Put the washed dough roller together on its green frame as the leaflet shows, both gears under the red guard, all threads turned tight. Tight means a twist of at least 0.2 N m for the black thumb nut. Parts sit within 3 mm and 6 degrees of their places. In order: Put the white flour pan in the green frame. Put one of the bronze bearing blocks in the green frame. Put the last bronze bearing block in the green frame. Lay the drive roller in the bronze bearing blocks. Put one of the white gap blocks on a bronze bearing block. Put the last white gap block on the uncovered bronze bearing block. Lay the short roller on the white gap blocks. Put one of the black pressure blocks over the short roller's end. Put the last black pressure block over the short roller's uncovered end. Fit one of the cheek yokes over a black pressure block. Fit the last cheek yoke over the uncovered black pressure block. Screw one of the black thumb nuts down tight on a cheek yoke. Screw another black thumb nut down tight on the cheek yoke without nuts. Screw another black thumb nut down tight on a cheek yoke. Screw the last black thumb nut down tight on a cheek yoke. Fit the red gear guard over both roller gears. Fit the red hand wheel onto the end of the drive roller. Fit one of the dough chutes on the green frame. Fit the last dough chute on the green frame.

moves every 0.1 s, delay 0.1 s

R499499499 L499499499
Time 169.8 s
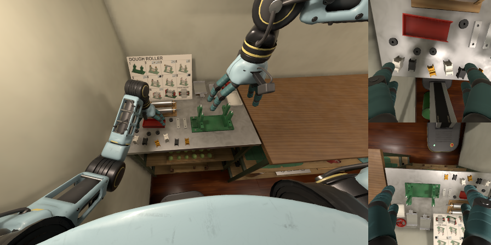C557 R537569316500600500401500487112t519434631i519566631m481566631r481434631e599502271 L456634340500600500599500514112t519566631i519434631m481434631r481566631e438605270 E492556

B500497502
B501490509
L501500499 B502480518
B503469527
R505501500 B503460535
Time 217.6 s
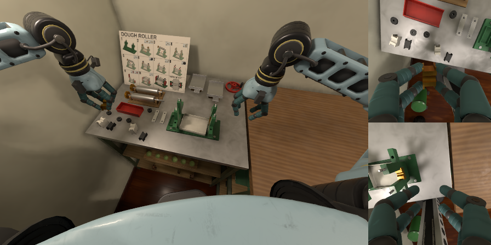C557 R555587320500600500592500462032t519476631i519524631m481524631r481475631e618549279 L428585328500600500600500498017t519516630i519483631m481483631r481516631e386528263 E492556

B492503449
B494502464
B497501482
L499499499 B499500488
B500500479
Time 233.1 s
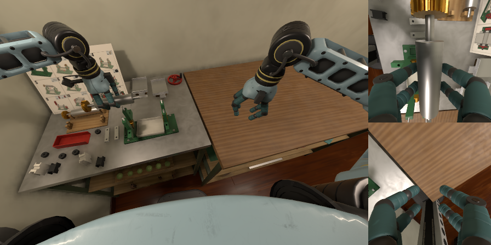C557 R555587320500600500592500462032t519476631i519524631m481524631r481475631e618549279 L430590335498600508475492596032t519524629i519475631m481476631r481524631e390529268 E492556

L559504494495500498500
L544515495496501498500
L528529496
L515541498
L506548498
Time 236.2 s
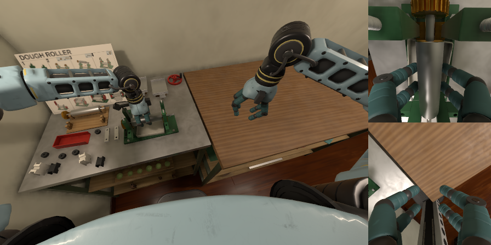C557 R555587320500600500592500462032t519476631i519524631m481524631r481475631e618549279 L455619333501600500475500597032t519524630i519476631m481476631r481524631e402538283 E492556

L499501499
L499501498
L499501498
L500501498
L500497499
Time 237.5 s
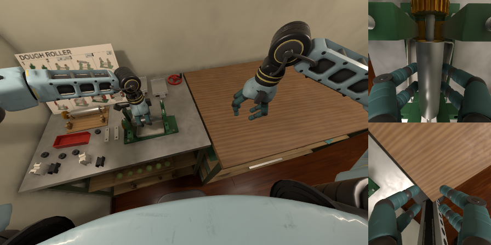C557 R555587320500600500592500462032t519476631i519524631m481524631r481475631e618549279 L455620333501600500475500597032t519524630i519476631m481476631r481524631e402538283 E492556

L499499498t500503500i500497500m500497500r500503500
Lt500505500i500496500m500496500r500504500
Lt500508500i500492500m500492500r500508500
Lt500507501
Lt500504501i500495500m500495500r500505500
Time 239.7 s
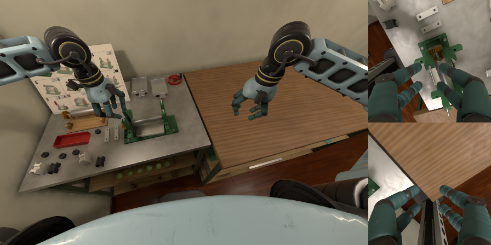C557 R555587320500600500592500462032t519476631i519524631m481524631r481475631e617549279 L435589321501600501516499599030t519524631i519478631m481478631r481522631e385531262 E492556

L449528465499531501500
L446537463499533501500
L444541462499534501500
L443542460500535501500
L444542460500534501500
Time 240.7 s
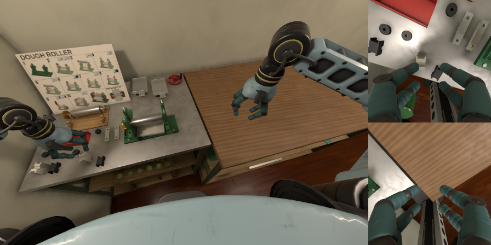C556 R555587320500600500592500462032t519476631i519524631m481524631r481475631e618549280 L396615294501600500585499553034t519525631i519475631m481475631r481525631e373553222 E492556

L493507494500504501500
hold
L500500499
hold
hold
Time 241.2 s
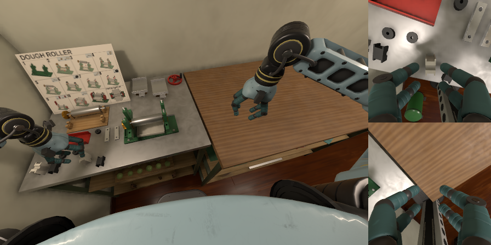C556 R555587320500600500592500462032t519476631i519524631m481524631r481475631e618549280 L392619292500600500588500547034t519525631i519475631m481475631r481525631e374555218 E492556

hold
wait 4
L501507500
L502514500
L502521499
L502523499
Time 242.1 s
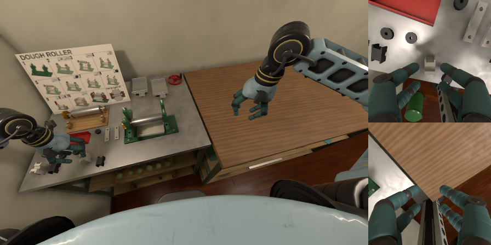C556 R555587320500600500592500462032t519476631i519524631m481524631r481475631e618549280 L392621292500600500588500547034t519525631i519475631m481475631r481525631e373554219 E492556

L501522499
L501518499
L500512499
hold
hold
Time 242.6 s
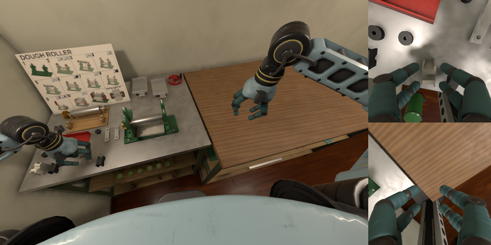C556 R555587320500600500592500462032t519476631i519524631m481524631r481475631e618549279 L392628292500600499588500547034t519525631i519475631m481475631r481525631e373554221 E492556

hold
hold
Lt500495500i500505500m500506500r500495500
hold
Lr500495500
Lt500495500i500505500m500506500r500495500
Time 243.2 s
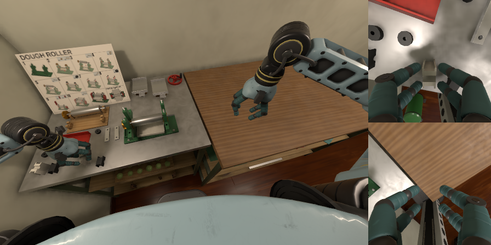C556 R555587320500600500592500462032t519476631i519524631m481524631r481475631e618549279 L392629292500600500588500547027t519522631i519478631m481479631r481522631e373554221 E492556

Li500505500m500506500r500495500
Lt500496500i500505500m500506500r500495500
Lt500498499i500504499m500505498r500495498
Lt500492497i500513495m500514494r500486495
Lt500486494i500522490m500523489r500478490
Lt500485494i500523489m500525488r500476489
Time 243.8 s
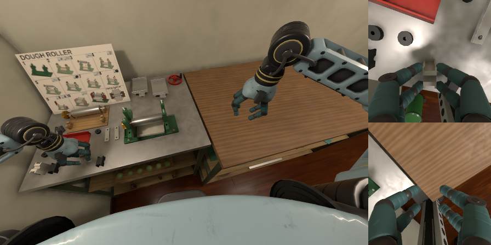C556 R555587320500600500592500462032t519476631i519524631m481524631r481475631e618549279 L392629292500600500588500547019t519517631i519482631m481483632r481518631e373554221 E492556

Lr500476489
hold
hold
L501488499
L503477500
L511467505501501500500
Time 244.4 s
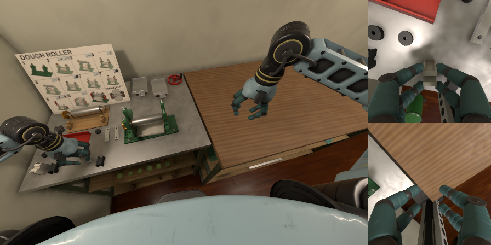C556 R555587320500600500592500462032t519476631i519524631m481524631r481475631e618549279 L392628292500600500588500547017t519517630i519483630m481484631r481517631e373554221 E492556

L521463510500502500500
L535459518500503500500
L545455525500503500500
L553452529500504500500
L557450531500504499500e505472556
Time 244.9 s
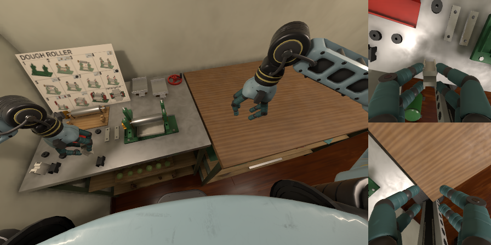C556 R555587320500600500592500462032t519476631i519524631m481524631r481475631e618549280 L401614297500600500589500545017t519517630i519483630m481484631r481517631e373551227 E492556

L559450531500505499500e511467560
L559450531500505499500e517463560
L559450530500505500500
L559452531500504500500
L562460532500505499500
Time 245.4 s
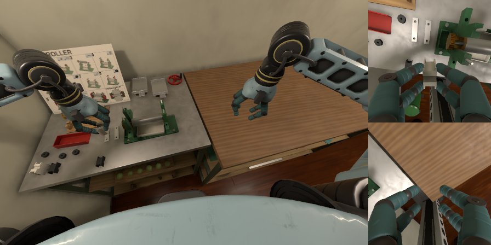C556 R555587320500600500592500462032t519476631i519524631m481524631r481475631e618549279 L426593311499600500592501538017t519517630i519483630m481484631r481517631e377539249 E492556

L564471534500505499500
L568483536500505499500e547478557
L570492537501505499500e553483555
L572497538501506499500
L571500538501506499500
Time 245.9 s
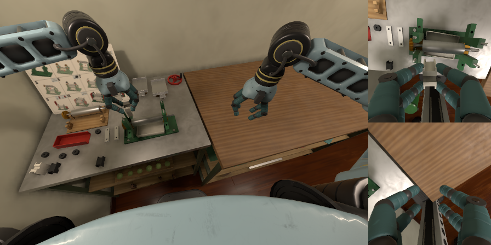C556 R555587320500600500592500462032t519476631i519524631m481524631r481475631e618549279 L449584324499600499594501533017t519517630i519483630m481484631r481517631e393528272 E492556

L565501534501505499500
L556502529501504499500
L541508521502503499500
L527515514
L514520508
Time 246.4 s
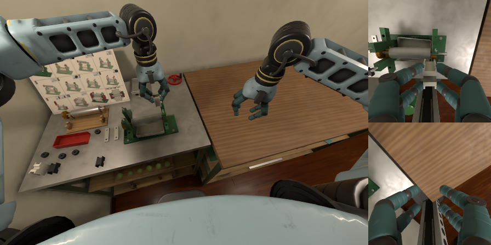C557 R555587320500600500592500462032t519476631i519524631m481524631r481475631e617549279 L474585337500600499597501526017t519517630i519483630m481484631r481517631e415528287 E492556

L505522504501501499500
L500517501
hold
hold
hold
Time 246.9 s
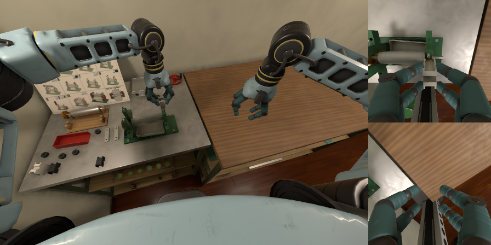C557 R555587320500600500592500462032t519476631i519524631m481524631r481475631e617549279 L477591339500600500597500525017t519517630i519483630m481484631r481517631e418531290 E492556

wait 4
L498499498
hold
hold
L498500499
hold
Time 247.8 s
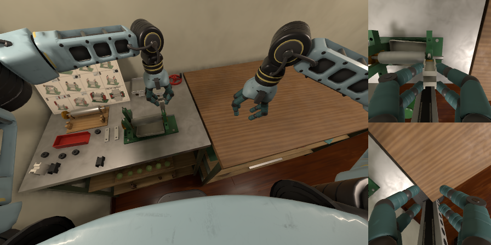C557 R555587320500600500592500462032t519476631i519524631m481524631r481475631e617549279 L477591339500600500597500525017t519517630i519483630m481484631r481517631e418531290 E492556

L499500499
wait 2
L499500499500501501500
L499502499500502501500
L499504499
L499505498
L499505498
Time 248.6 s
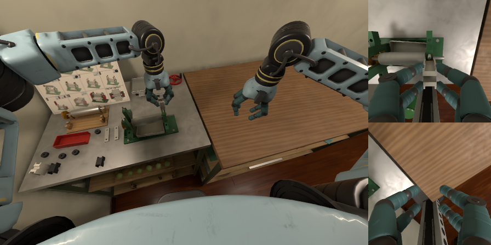C557 R555587320500600500592500462032t519476631i519524631m481524631r481475631e617549279 L477592339499600500597501524017t519517630i519483630m481484631r481517631e418531290 E492556

L499505499
L499505499
hold
hold
hold
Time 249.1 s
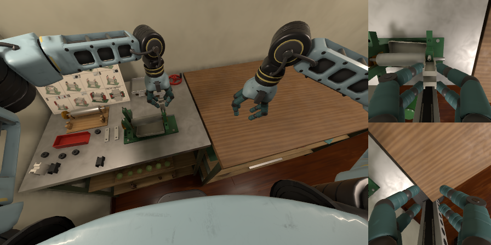C557 R555587320500600500592500462032t519476631i519524631m481524631r481475631e617549279 L477594339499600500597501523017t519517630i519483630m481484631r481517631e418532290 E492556

hold
L499512499
L499524499
L499534498
L499536498e502513504
L499530498
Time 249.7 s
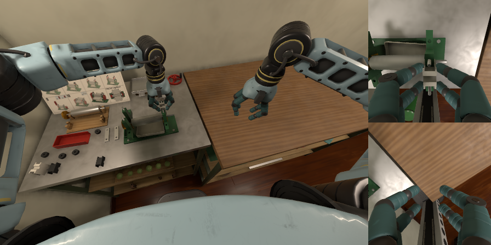C557 R555587320500600500592500462032t519476631i519524631m481524631r481475631e617549279 L476602339499600500597501523017t519517630i519483630m481484631r481517631e418535291 E492556

L499522498
L499513498
hold
L499502499
hold
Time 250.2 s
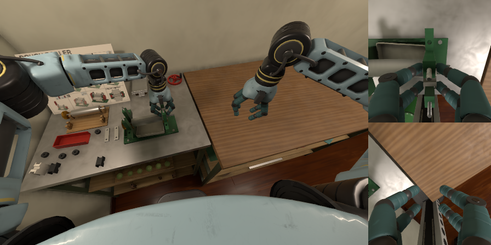C557 R555587320500600500592500462032t519476631i519524631m481524631r481475631e617549279 L476609339499600500597501523017t519517630i519483630m481484631r481517631e418538292 E492556

hold
Lt500490496i500517493m500519492r500481492
Lt500496499i500506498m500506498r500493498
Lt500501500i500499500m500499500r500501500
Lt500503500i500497500m500497500r500503500
Lt500505500i500495500m500495500r500505500
Lt500506500i500494500m500493500r500506500
Li500496500r500504500
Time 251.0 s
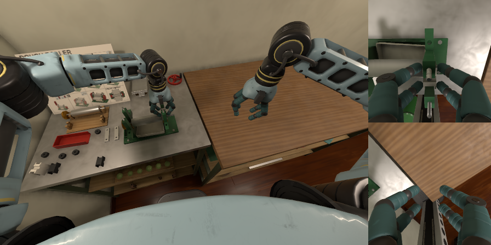C557 R555587320500600500592500462032t519476631i519524631m481524631r481475631e617549279 L476609339499600500597501523025t519521630i519479631m481480631r481521631e418538292 E492556

Lm500497500
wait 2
E502500
E519500
E549500
E583500
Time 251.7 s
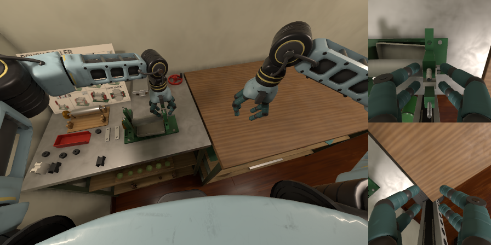C557 R555587320500600500592500461032t519476631i519524631m481524631r481475631e618549278 L477609339499600500597501523032t519524631i519476631m481476631r481524631e419538292 E492556

E607500
E613500
E598500
E566500
hold
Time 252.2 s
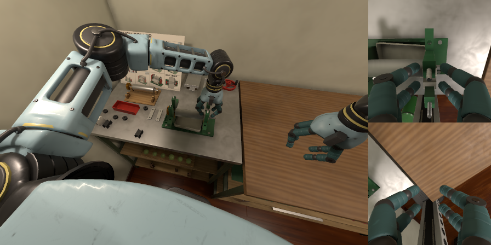C556 R591587282500600500561500421032t519476631i519524631m481524631r481475631e625549215 L532609337499600500596501472032t519524631i519476631m481476631r481524631e458538325 E522556

hold
hold
hold
hold
hold
L499487499i500499501m500499500r500501500
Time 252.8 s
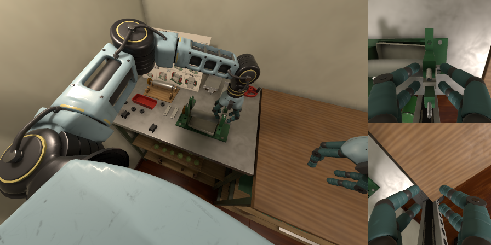C556 R596587270500600500552500414032t519476631i519524631m481524631r481475631e622549200 L544609332499600500592501461032t519524631i519476631m481476631r481524631e470538329 E529556

L498474499
L496458500i500499500
L492450501
L481453503500501500500
L468464506500502500500
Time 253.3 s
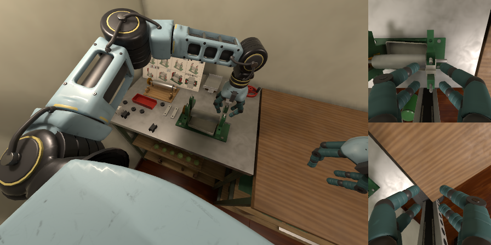C556 R596587270500600500552500414032t519476631i519524631m481524631r481475631e622549200 L543597333500600500592500461033t519524631i519475631m481475631r481525631e468534329 E529556

L450478510499503500500
L435488513499503500500
L424495516499504501500e429500501
L417499516500504501500e425504495
L415501516500504501500e423508489
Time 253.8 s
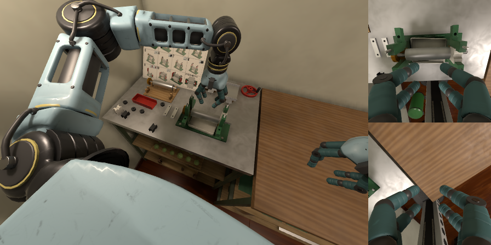C556 R596587270500600500552500414032t519476631i519524631m481524631r481475631e622549200 L525589337500600500591500458033t519524631i519475631m481475631r481525631e448530330 E529556

L414503516499504501500e424514483
L415507516499504501500
L416513516499504501500
L417519516499504501500
L417523516500504501500
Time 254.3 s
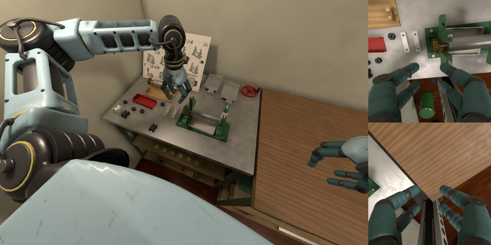C556 R596587270500600500552500414032t519476631i519524631m481524631r481475631e622549200 L489591344501600500588499452033t519524631i519475631m481475631r481525631e418536323 E529556

L417525516500504501500
L417526515500504501500
L417526515500504502500
L417526515500504502500
L417526515500504502500
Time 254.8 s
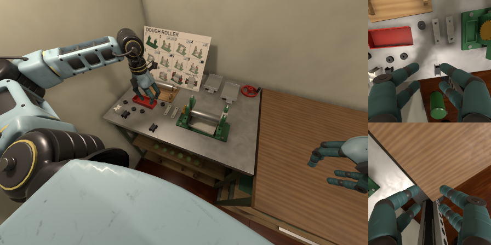C556 R596587270500600500552500414032t519476631i519524631m481524631r481475631e623549200 L458601351501600500585499448033t519525631i519475631m481475631r481525631e397548307 E529556

L417526515500504501500
L417526515500504501500e484519466
L418525515500504501500
L425525514500504501500
L434525512
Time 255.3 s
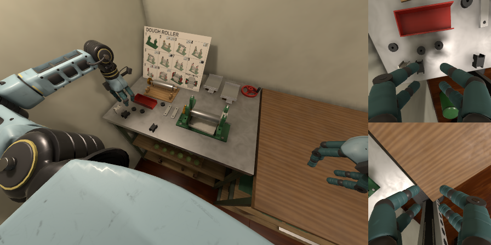C556 R597587271500600500552500414032t519476631i519524631m481524631r481475631e623549201 L426611358501600499582498443033t519525631i519475631m481475631r481525631e388556292 E529556

L448522509501503502500
L462518506
L477512503
hold
hold
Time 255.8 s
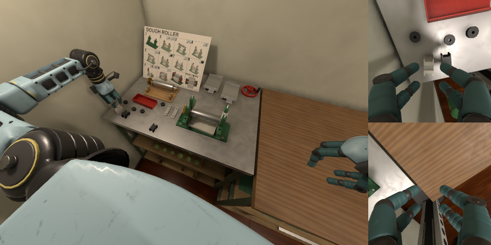C556 R597587271500600500552500414032t519476631i519524631m481524631r481475631e623549201 L409619361501600499580499440033t519525631i519475631m481475631r481525631e387557288 E529556

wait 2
L500499499500500500500
L500500499
L501506498
L501514498
L501520498
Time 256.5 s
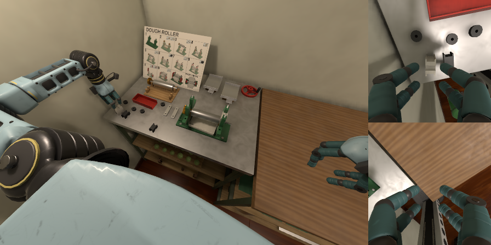C556 R597587271500600500552500414032t519476631i519524631m481524631r481475631e623549201 L408620361500600500580500440033t519525631i519475631m481475631r481525631e387557288 E529556

L501523498
L501521498
L501518498e501503501
L500511498
hold
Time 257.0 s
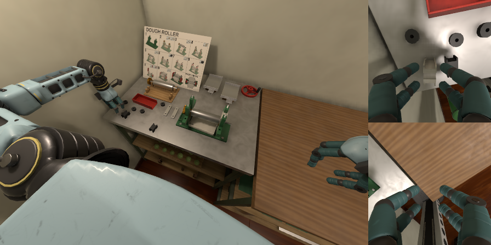C556 R597587271500600500552500414032t519476631i519524631m481524631r481475631e623549201 L408628361500600499580500440033t519525631i519475631m481475631r481525631e387557289 E529556

L500502499
hold
hold
L500499499
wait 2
L501499498
L502498498
hold
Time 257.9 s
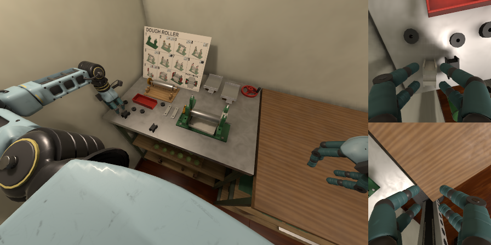C556 R597587271500600500552500414032t519476631i519524631m481524631r481475631e623549201 L408629361500600500580500440033t519525631i519475631m481475631r481525631e387558289 E529556

hold
hold
Lt500496501i500505500m500506500r500495500
hold
Lt500496500m500506499r500495500
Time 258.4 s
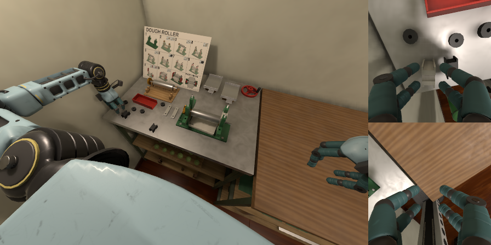C556 R597587271500600500552500414032t519476631i519524631m481524631r481475631e623549201 L409629361500600500580500440032t519524631i519476631m481476631r481524631e387558289 E529556

Lt500494500i500505500m500506500r500495500
Lt500494500i500505500m500506500r500495500
Lt500495500m500505500r500495500
Lt500497499i500504499m500505499r500495499
L500500499t500492496i500514495m500514494r500486495
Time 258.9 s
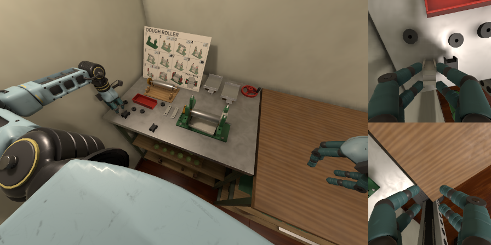C556 R597587271500600500552500414032t519476631i519524631m481524631r481475631e623549201 L409629361500600500580500440020t519517631i519481631m481482632r481518632e387558289 E529556

Lt500486493i500522490m500523489r500478490
Lt500485493i500525488m500525487r500476488
Li500524489m500524488
Lr500477489
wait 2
L501487499
L503476498
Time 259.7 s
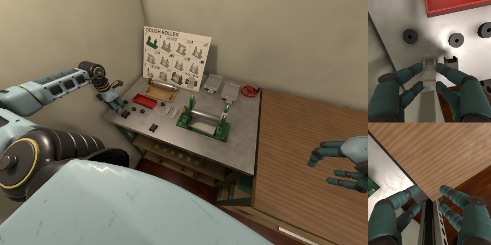C556 R597587271500600500552500414032t519476631i519524631m481524631r481475631e623549201 L409629361500600500580500440017t519516630i519483631m481484631r481517631e387558289 E529556

L514470497
L527470495500498500500
L545471493500497500500
L560471491500495500500
L572470489500495500500
